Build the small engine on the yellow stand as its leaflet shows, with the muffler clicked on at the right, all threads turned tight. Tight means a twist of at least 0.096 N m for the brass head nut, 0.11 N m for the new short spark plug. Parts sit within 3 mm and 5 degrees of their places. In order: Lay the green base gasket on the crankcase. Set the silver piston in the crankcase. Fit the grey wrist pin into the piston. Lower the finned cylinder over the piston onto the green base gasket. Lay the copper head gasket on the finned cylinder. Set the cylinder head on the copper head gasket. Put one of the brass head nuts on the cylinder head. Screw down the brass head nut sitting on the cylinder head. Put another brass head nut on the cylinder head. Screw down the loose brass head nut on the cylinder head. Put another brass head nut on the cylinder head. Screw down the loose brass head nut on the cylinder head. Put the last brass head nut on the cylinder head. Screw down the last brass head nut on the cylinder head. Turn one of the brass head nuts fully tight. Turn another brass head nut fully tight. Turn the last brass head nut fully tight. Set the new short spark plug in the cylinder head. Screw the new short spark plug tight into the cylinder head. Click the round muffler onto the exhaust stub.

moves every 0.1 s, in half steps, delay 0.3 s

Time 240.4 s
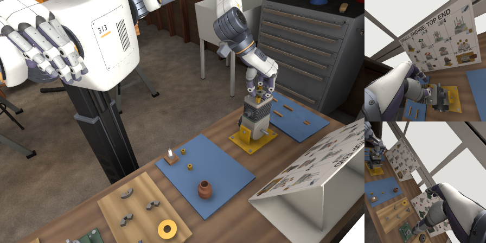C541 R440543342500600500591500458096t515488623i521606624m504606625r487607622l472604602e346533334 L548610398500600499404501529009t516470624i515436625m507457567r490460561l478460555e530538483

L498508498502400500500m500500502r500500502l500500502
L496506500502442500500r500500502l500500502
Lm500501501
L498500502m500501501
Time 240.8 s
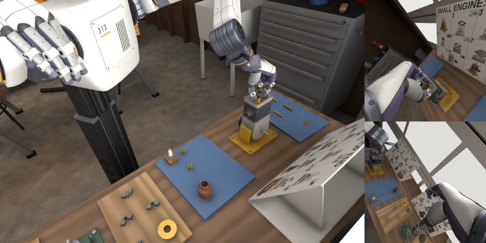C541 R440543341500600500591500458096t515488623i521606624m504606625r487607622l472604602e346533334 L548611398500600499413500450009t515470624i515436625m507455572r490459564l478461558e526542464

L498500502500500502500
L500502500
hold
Lt500496500i500505500
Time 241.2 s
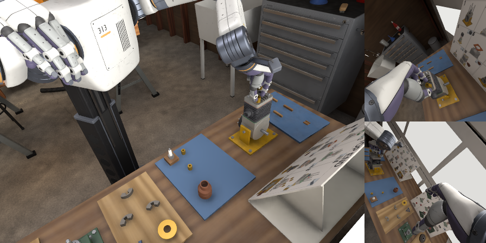C541 R440543342500600500591500458096t515488623i521606624m504606625r487607622l472604602e346534334 L548611398500600500422500437009t515470624i515436625m507457574r490459566l478461559e525542462

L500502500500502500500
L500504500t500496500i500505500
L500504500500502500500t500496500i500500499
L500502500500504500500t500496500
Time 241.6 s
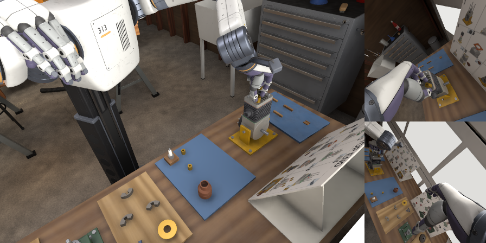C541 R440543341500600500591500458096t515488623i521606624m504606625r487607622l472604602e346534334 L548612398500600500422500437006t515468624i515438626m507457574r490459566l478461559e525543462

L500500500500506500500t500497499i501507499
L502500500500524500500t500493497i502513497m500500498r500500498l501500498e504486516
L502500500500564500500t500492497i502514496m500500497r500500497
L500500500500598500500t500495499i501508498m500500497l501499497
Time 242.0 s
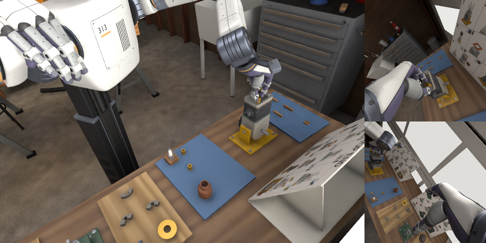C541 R440543341500600500591500458096t515488623i521606624m504606625r487607622l472604602e346534334 L548612398500600500421500439003t515465625i515438625m507457574r490459566l478461559e526543462

L500500502500612500500t501494498m500500497r500500497e522482595
L500500502500616500500t502493498m500500497r500500497l500500498
L500500500500614500500t501491497i501508497m500500497l500500498e515500602
L500500500498612502500t501490497i502509497m500500497r500500497l500500498
